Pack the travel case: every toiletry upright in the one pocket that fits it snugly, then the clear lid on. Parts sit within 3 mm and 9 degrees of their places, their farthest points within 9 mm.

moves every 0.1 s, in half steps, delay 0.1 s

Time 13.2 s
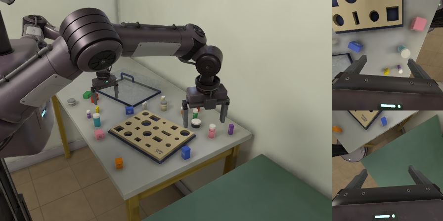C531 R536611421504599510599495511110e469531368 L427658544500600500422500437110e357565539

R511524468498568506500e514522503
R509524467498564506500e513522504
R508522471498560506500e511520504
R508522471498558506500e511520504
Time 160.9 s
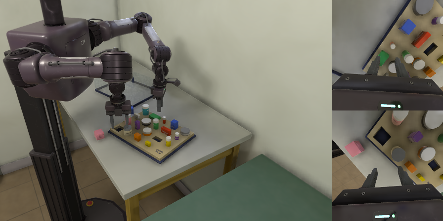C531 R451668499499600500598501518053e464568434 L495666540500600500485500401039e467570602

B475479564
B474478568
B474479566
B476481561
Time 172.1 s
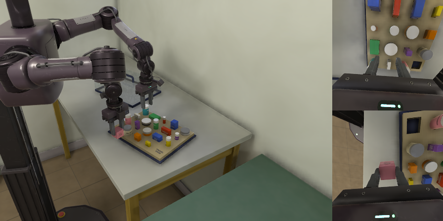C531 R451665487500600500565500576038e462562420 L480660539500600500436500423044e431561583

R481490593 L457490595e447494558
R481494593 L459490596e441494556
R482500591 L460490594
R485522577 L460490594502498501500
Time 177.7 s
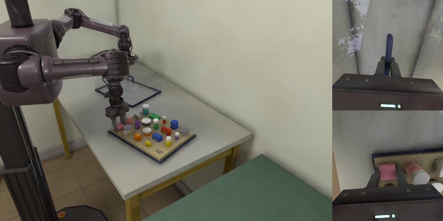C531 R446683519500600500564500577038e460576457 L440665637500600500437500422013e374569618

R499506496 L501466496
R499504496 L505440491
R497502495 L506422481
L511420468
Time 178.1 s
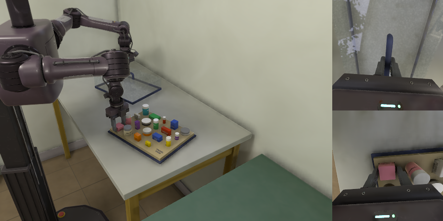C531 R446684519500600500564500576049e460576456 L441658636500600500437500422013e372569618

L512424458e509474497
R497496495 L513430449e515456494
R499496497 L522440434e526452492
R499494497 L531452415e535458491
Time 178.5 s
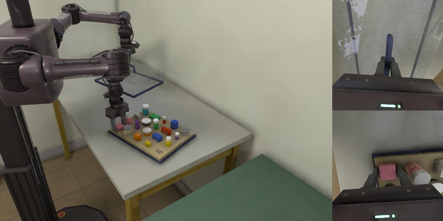C531 R446684519500600500564500577049e460576456 L444643627500600500438500422013e372564617

R499484497 L536466405500502500500e542462489
R498472493 L537480401e549468487
R500454481 L536488398e554472484
R501440466 L536490398e557472481
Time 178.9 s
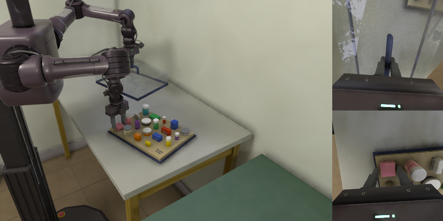C531 R446679518500600500564500577049e460574455 L453638607499600500438500421013e380556615

R503442442 L536490398501504498500e563472477
R506450420 L537490396e566474472
R506466405 L537490396498504499500e570478467
R508478401 L536490398e570482462
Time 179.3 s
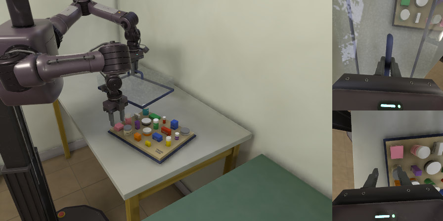C531 R447667504500600500564500577049e463565442 L461637585500600501437500422013e392550610

R508488399 L538492399e571484458
R508494399 L537492403e571486452
R508496401 L535490402e571488446
R507498399 L535490402e568492443
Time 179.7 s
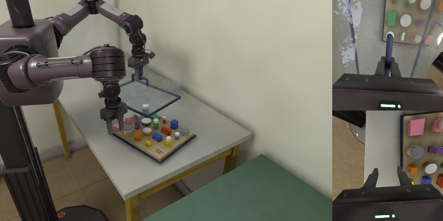C531 R450665482500600500564500577049e462561421 L470637563499600500437500422013e407546601

R507498399 L536490400e568494436
R508498399 L536492400501504498500e565496431
R508498399 L536492400e561498425
R508498401e438522397 L535492402e555504424
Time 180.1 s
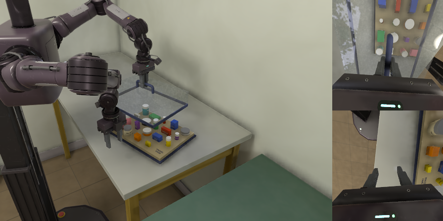C531 R452665460500600500564500577049e454560398 L478637541500600501436500423013e422545588

R506502405 L534496406498502499500e551508422
R506504413 L531500413e545508422
R506506430 L525506430e535512434
R503510448e455526459 L517510451e526516448
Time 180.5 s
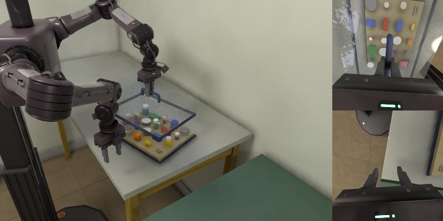C531 R454665440500600501564499577049e439564377 L486638520499600501435500424013e433546571

R500510468e472526476 L507514479e514512471
R497510484e490516492 L501514498
Re500508500 L496506507
R497500501
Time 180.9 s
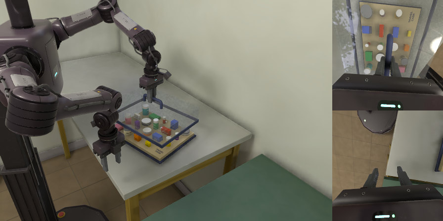C531 R454668433500600500564500577049e431569370 L488642515500600500435500424013e436549564

hold
L496492499
hold
hold
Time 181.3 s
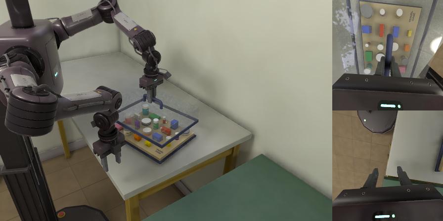C531 R454668433500600500564500577049e430569370 L488642515500600500435500424013e436549564

R496498505 L494494504
L494494506
hold
hold
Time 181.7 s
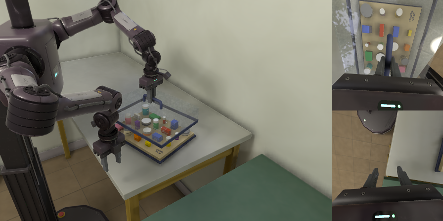C531 R454668433500600500564500577049e431569370 L488642515500600500435500424013e436549564

R497498501
hold
L492494504
L487494508
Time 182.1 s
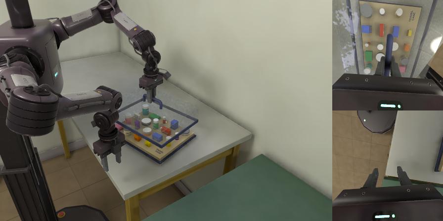C531 R455668433500600500564500577049e431569370 L488642515500600500435500424013e436549564

L486498510
L492506506
L495520503
L497532501
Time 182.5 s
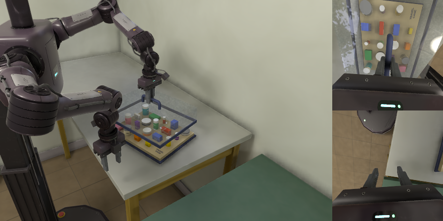C531 R454668434500600500564500577049e431569370 L486644516500600500435500424013e436550566

L497538501
L497538501
L495534503
L495526503
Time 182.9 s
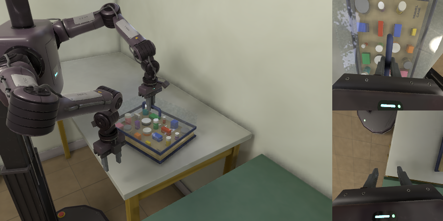C531 R455668433500600500564500576049e431569370 L487654516500600500435500424013e438555566

L496518501
L496514501
L495512503e505508491
L495512503e505508491
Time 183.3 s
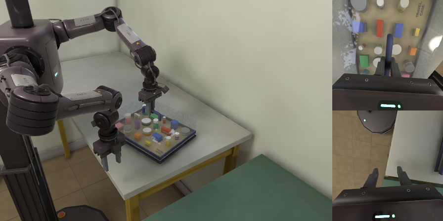C531 R455668434500600500564500577049e431569370 L486660516500600500435500424013e439559565

L495518503e505512491
L497526503e505516491
L497526503
hold
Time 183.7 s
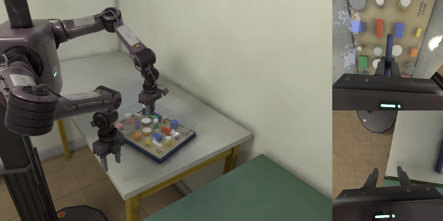C531 R454668433500600500564500577049e431569370 L486662516500600500435500424013e439560564

hold
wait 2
L496506501
L496498501
L496494501
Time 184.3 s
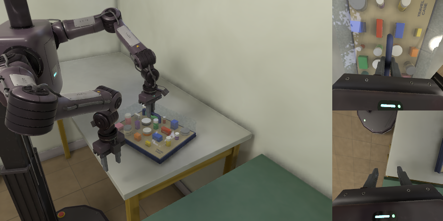C531 R454668433500600500564500577049e431569370 L486663516500600500435500424013e439560564

L496490501
L496488501
hold
hold
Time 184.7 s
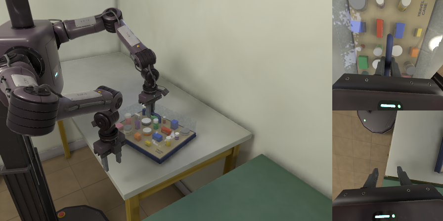C531 R455668434500600500564500577049e431569370 L486663516500600500435500424013e439560565

L496492501
hold
R496498501
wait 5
L496498501500500500530
L496494501
L496492501
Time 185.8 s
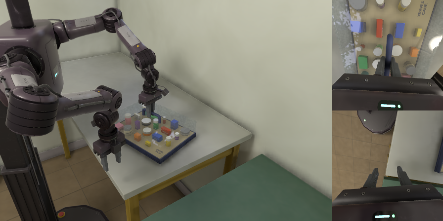C531 R454668434500600500564500577049e431569370 L486663516500600500435500424013e439560565

hold
hold
hold
hold
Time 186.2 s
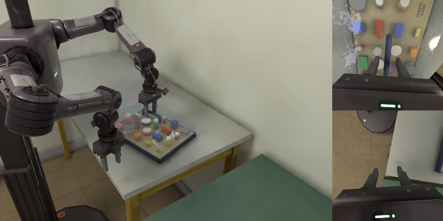C531 R454668433500600500564500577049e431569370 L486662516500600500435500424043e439560565

hold
L497498503
hold
hold
hold
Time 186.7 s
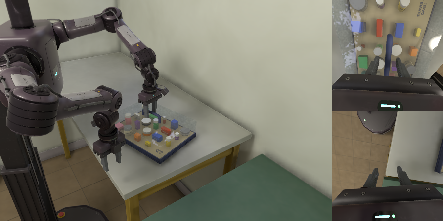C531 R455668433500600500564500577049e431569370 L486662516500600500435500424043e439560565

L497496501
L497488503
L495476503
L489462501
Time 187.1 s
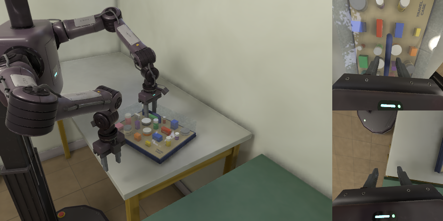C531 R454668433500600500564500577049e431569370 L486661516500600500435500424043e439559565

L482450498
L465446497
L454448493
L456456494
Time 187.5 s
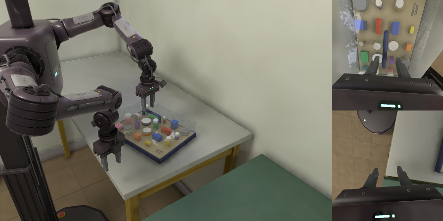C531 R454668433500600500564500577049e431569370 L482651516500600500435500424043e436554568

L463470496e489478507
L475484498
L484496499
hold
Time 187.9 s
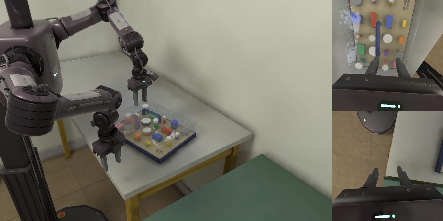C531 R454668433500600500564500576049e431569370 L475644514500600500435500424043e433549571

hold
hold
hold
hold
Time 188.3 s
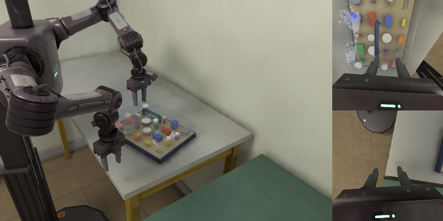C531 R455668433500600500564500577049e431569370 L474644514500600500435500424043e433549571

hold
hold
hold
hold
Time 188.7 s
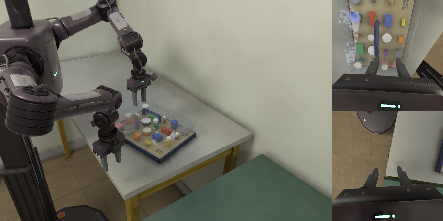C531 R454668433500600500564500577049e431569370 L474644514500600500435500424043e433549571

hold
hold
hold
hold
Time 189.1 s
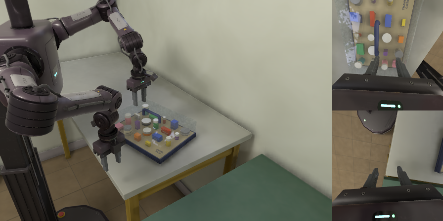C531 R454668433500600500564500577049e431569370 L474644514500600500435500424043e433549571

done
